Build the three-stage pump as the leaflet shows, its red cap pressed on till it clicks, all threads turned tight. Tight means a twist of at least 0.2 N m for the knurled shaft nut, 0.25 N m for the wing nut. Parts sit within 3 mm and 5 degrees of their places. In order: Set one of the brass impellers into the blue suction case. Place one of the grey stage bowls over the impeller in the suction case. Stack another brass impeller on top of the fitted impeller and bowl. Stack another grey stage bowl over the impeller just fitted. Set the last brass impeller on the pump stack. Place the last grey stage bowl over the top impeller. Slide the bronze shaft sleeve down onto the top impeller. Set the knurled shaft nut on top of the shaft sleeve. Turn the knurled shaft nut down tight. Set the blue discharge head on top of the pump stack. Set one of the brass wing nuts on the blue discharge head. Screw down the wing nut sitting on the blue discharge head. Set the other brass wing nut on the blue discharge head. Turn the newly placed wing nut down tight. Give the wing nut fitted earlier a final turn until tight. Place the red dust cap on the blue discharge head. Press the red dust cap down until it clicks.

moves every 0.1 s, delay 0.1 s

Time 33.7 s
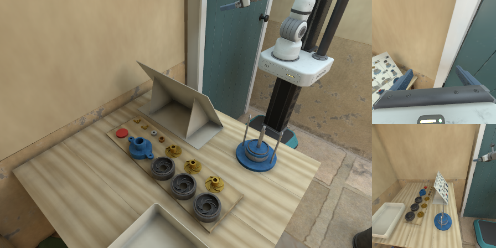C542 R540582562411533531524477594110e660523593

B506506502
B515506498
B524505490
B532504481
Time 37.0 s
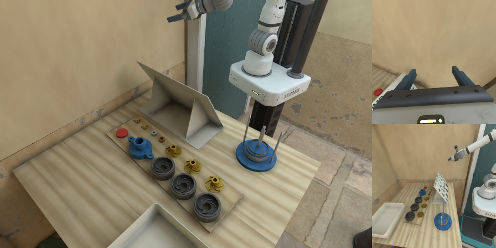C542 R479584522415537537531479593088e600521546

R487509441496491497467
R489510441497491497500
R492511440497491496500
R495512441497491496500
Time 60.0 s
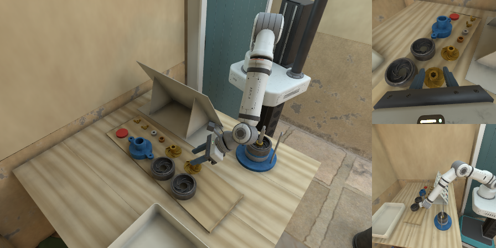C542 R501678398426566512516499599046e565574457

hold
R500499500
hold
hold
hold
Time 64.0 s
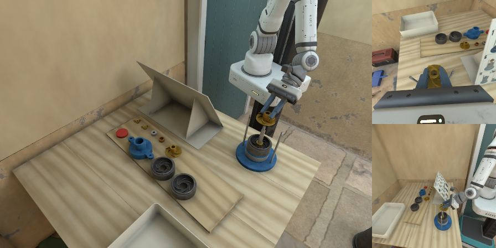C542 R571638417443566450434500575026e596528504

R516499510500497500500
hold
hold
hold
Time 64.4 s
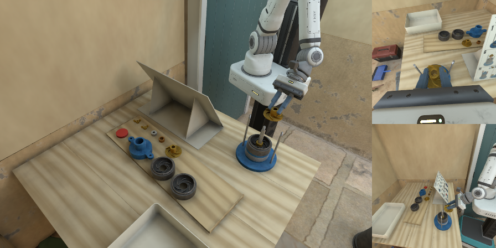C542 R576638421445566448431500572026e598526509

hold
R490500490
R480502480
R477509477
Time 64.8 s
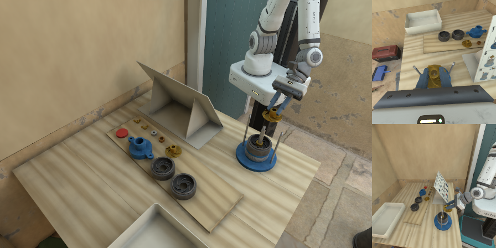C542 R574638418445565448431500573026e598527508

R482517482
R490520490
R496521496
R500520500
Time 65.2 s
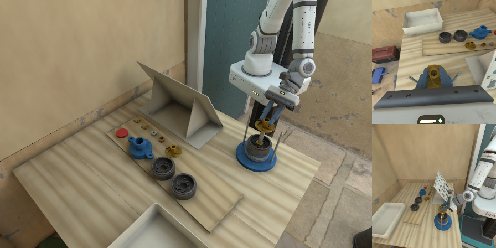C542 R568645412445566448431500573026e596530498

R501521501
R501527500
R500534500
R500535499
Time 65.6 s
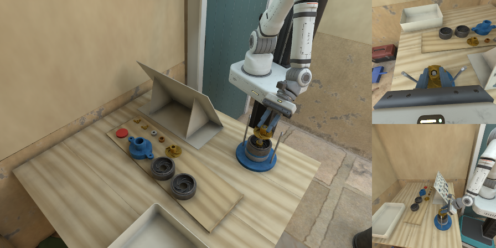C542 R568655412445566448431500573026e596534491

R500530499
R500522499
R500513499
R500505499
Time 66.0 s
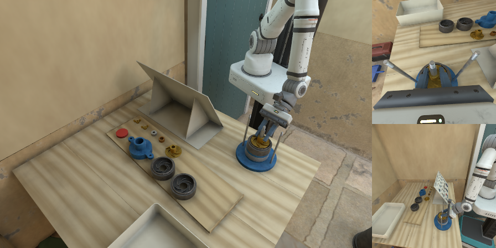C542 R568666412445566448431500573026e597541480

hold
hold
R500502499500500500514
hold
hold
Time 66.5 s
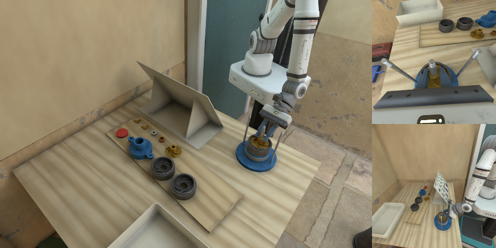C542 R568666412445565448431500573027e597542479

hold
hold
hold
R500493501
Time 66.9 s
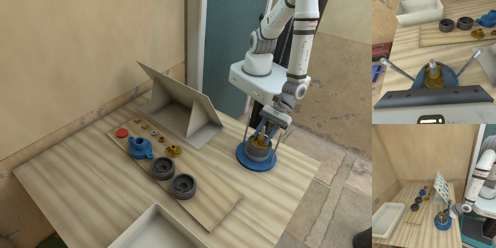C542 R568667412445565448431500573040e597542479

R502482502
R500468501
R497460497
R488460490
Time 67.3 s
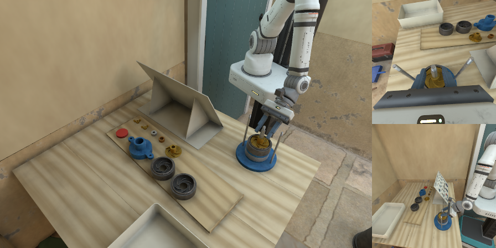C542 R568659412445565448431500573040e597538484

R479468483
R469480476500501500500
R460492471
R455502469500502500500
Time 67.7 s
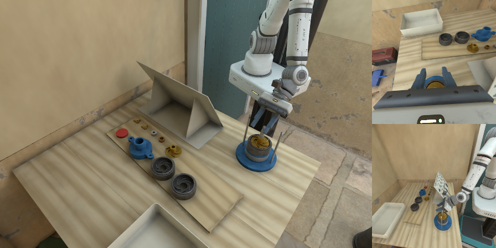C542 R559647405445566448432500573040e593534492

R452510471500503500500
R452517477500504500540
R453523482500505500540
R453526484500506500540
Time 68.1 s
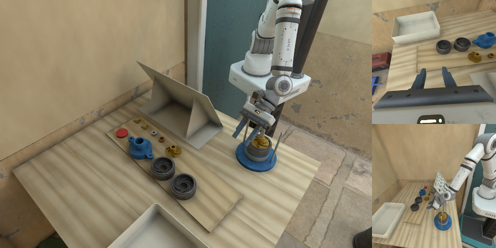C542 R540652394443566451435500576042e584540483

R454527481500506501540
R454526478499505501540
R454525478499504500540
R454524479500502500532
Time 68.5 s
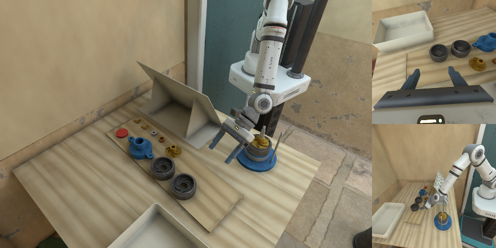C542 R521663386439566455441500581078e574551472

R454524479500501500500
R454524479
R454523478
R460519480
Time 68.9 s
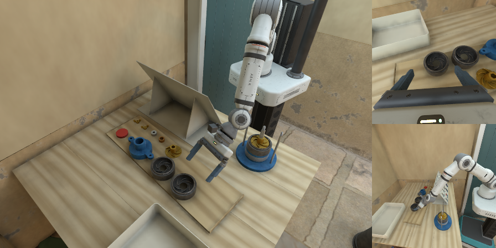C542 R503673378439566457442500582105e563564464

R470515484
R482509490
hold
R498500499
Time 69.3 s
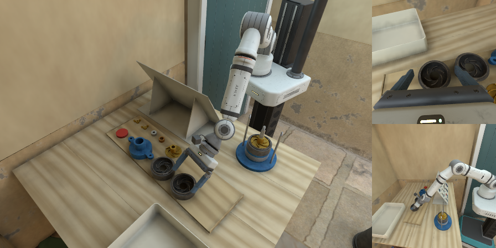C542 R492678372439566457442500582105e556575460

R501499500500501500500
hold
hold
R500509500
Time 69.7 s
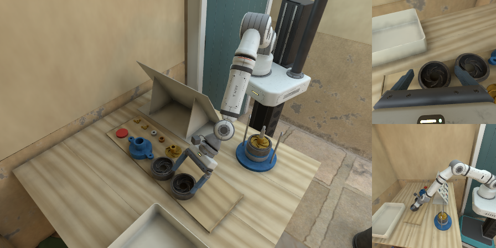C542 R492678372438566457443500582105e555575460

R501517500
R501523499
R501520499
R501512500
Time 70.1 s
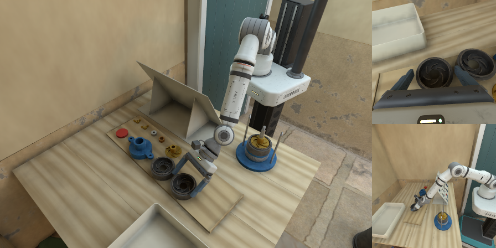C542 R492685372438566457443500582105e555579458

hold
hold
R500500500500500500460
R500500500500500500460
R500500500500500500460
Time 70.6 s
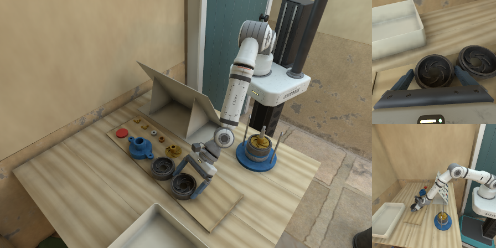C542 R492687372438566457443500582105e555581457

hold
hold
hold
hold
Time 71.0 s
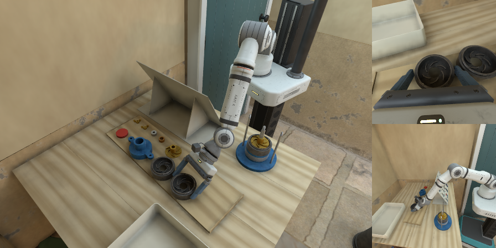C542 R492687372438566457443500582102e555581457

R500499500500500500460
R500499500500500500490
R500499500500500500490
R500499500500500500490
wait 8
R508490504
R517481509
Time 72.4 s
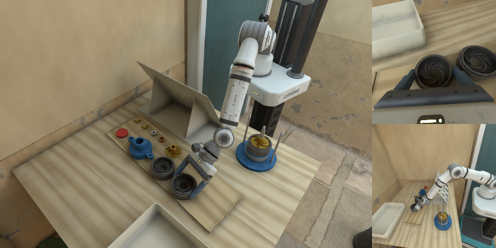C542 R492687372438566457443500582095e555581457

R528469513499499501500
R536463518
R541463520500498501500
R543466522500498500500
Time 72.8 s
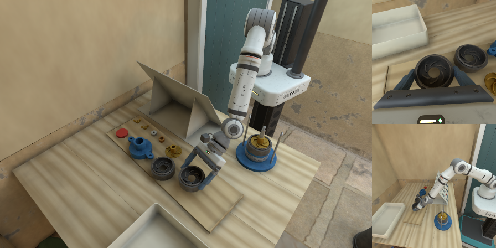C542 R501678377439566456442500582095e560570461

R544470523500497500500
R544471524500496500500
R545471524500496501500
R545471524500496500500
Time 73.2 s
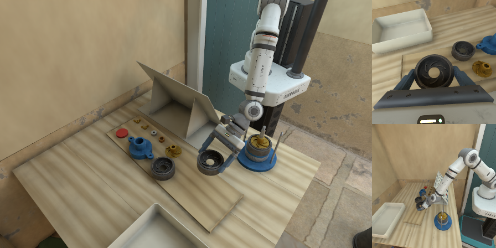C542 R518666386440566454439500579095e570554469

R544470523500497500500
R543470524500497500500
R544470524
R545471524499498500500
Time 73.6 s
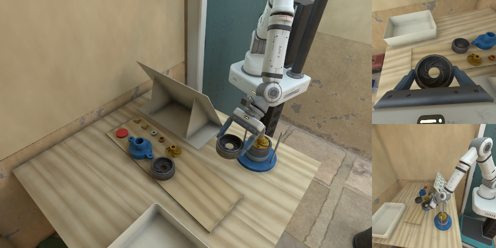C542 R536655395443566452435500576095e580542480

R545472524499498500500
R544474525500498500500
R545478527500498501500
R546482529500498501500
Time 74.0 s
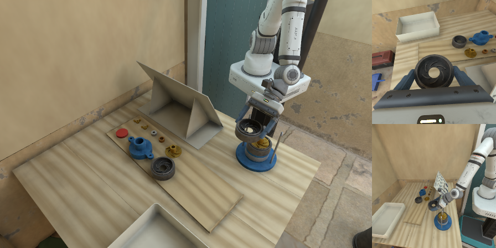C542 R553644404444566450433500575095e589533493

R546488532500498500500
R543492532500497500500
R535496527
R525498520500498500500
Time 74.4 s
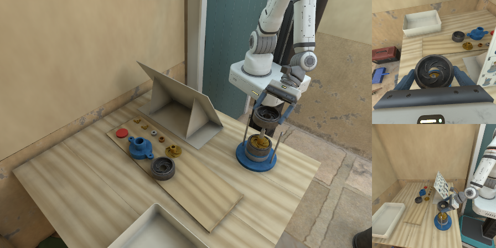C542 R571639416445566448431500573095e596528505

R513499511
R505499504
hold
hold
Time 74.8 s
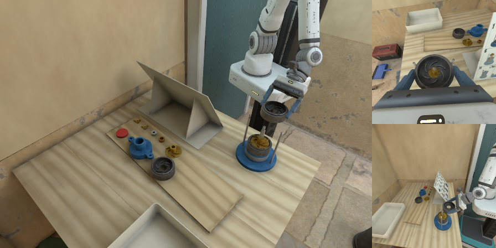C542 R577639422446566447430500571095e598526509

hold
R492498493
R484499484
R478504478
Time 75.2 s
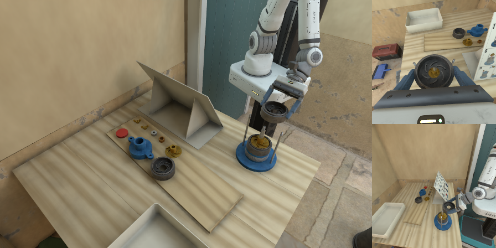C542 R577639421446566447430500571095e598526508

R479510479
R487519487
R495527495499500501500
R500535500
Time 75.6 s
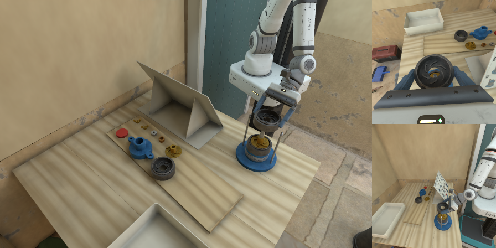C542 R569643413446566448430500571095e596530500

R501539501
R501537501
R500531501
R501522501
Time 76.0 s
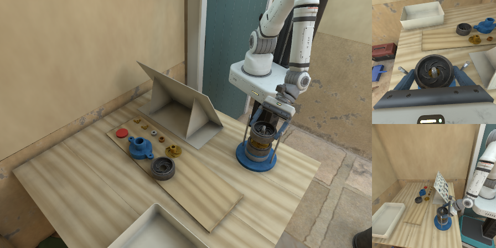C542 R569659413446566447430500571095e597537487

R501515501
R501510500
R500507501
R500504501
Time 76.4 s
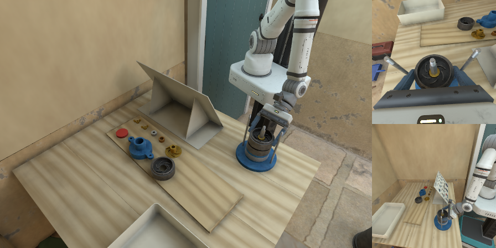C542 R569666413446566447430500571095e597542480

hold
hold
R500501500500500500510
R500501500500500500506
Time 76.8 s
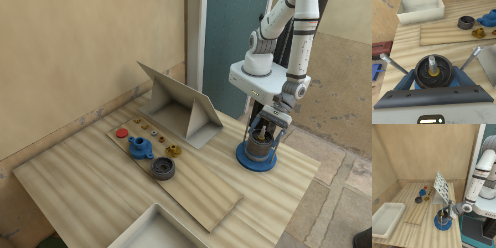C542 R569668413446566447430500571095e597542479

hold
hold
R501498501
R505489507500501500500
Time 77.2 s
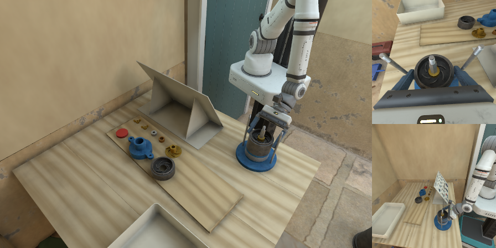C542 R569668413446566447430500571101e597543479

R508478513500503500500
R505467516500508499500
R497462515500513499500
R487464510500517499500
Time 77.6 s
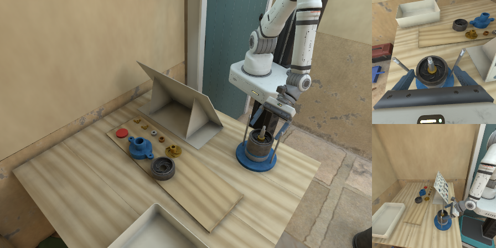C542 R571658417443566451435500576101e599537486

R479470505501518499500
R471477500501519499500
R465481497500520499500
R460487495500520499500
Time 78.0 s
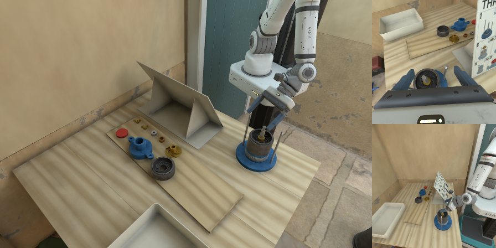C542 R561647419433567467456501590101e597533494

R456491493500520499460
R450497491500520499460
R447502490500519499460
R446510487500519500460
